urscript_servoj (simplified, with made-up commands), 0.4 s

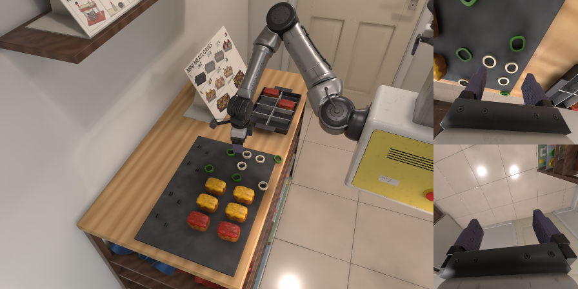R joints 104 8 -89 65 -78 98 -121, 598 5 300, 0 0 -100, 0 100 0, 94. L joints 127 40 95 137 92 50 -73, 13 547 102, 1 0 -100, 97 23 1, 68. Torso joints 411. Base. Camera -783 178 992, 60 36 -72, 47 -88 -5
right: servoj([1.8137, 0.1346, -1.5541, 1.1400, -1.3701, 1.7141, -2.1194])
right: rq_move(0)
left: servoj([2.2153, 0.6969, 1.6664, 2.3899, 1.6043, 0.8687, -1.2698])
left: rq_move(71)
set_torso([0.411])
set_base([0.000, 0.000, 0.0000])

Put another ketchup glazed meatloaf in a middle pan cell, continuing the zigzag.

right: servoj([1.8140, 0.1340, -1.5544, 1.1392, -1.3700, 1.7149, -2.1197])
left: servoj([2.2454, 0.9617, 1.4380, 2.3632, 1.6098, 1.0052, -1.5067])
set_base([0.000, 0.000, 0.0003])
